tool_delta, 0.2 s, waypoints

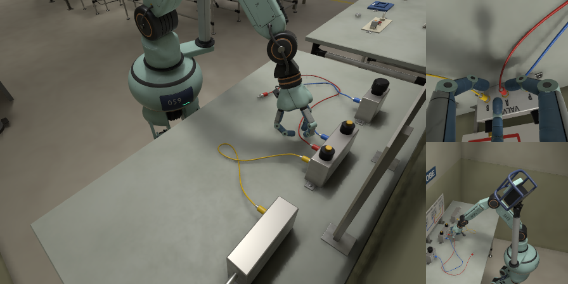R 224 516 533, 26 90 -35, 94 -31 -10, 31, tips 0 -23 133, 20 11 133, -21 13 133. Camera 1430, -5 71 71, 100 6 0

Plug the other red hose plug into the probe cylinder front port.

R532490469508496518499t500501500i500500500m501498500
